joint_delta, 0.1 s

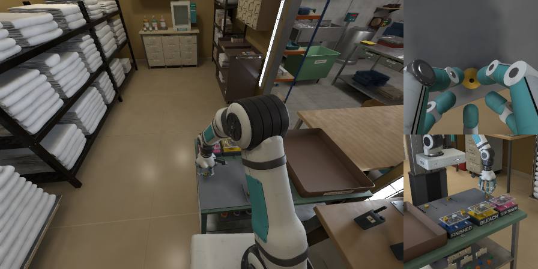R joints -18 32 113 0 35 -87, 520 152 906, 0 0 -100, -26 97 0, 34, tips 0 -25 146, 24 -8 146, 14 21 146, -15 20 146, -24 -8 146. Torso joints 723. Base. Camera 24 186 1673, 72 -2 -70, -2 -100 0

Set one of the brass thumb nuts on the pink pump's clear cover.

R498526498500476501496t500503500i497501500m499497500r502498500l503501500 B500500500
